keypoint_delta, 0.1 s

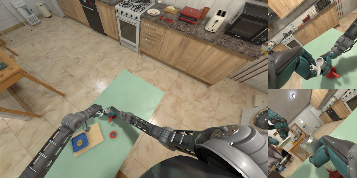R -258 820 156, -92 20 -33, -33 0 94, 0, tips 16 41 121, 21 58 121, 5 50 123, -12 56 119. L -262 695 140, 0 100 0, -47 0 -88, 14, tips 16 -30 125, 25 -58 126, 6 -61 126, -10 -43 56. Base. Camera 1740, 0 90 44, 100 0 0

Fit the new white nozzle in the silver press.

R499499500501501500501501500t502521491i499492498m500494497r500496499 L533502523506500512493500488t501483495i498509497m500509496r500501500 B500500500
